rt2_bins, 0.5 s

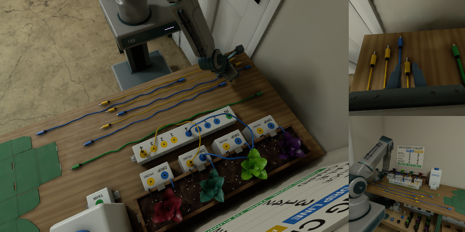R 534 284 34, 0 71 -71, 100 1 1, 23. Camera 891 -186 714, -37 18 -91, 43 90 0

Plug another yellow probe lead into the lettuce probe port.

0 128 132 114 128 128 129 210
